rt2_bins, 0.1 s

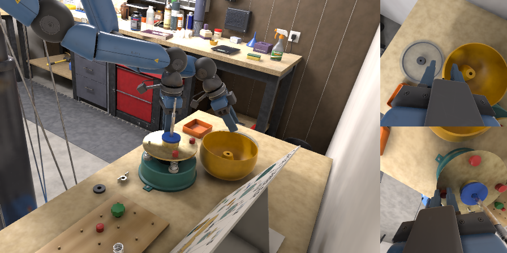R 472 223 127, 0 0 -100, 74 -67 0, 17. L 624 407 128, 52 26 -81, 33 -94 -9, 40. Camera 904 -464 572, -40 79 -47, 85 51 12

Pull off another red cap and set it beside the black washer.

0 127 127 133 128 128 128 255 128 128 128 128 128 128 147
